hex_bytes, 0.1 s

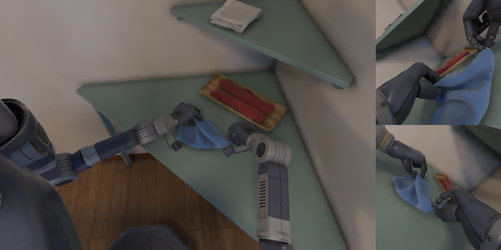R 130 702 435, -16 97 19, -12 -21 97, 0, tips 15 50 122, 25 62 125, 4 40 121, -10 43 56, -22 42 51. L 4 720 547, 42 83 35, -62 55 -56, 0, tips 18 -37 125, 25 -53 126, 5 -48 125, -10 -42 56, -22 -42 51. Base. Camera 776, -4 81 59, 100 5 0

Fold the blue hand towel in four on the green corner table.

7E680A823800800800FE98008008008008008008008008008008008008008008007FE80483481E7E67F7FFF800800800800800800800800800800800800800800800800800800
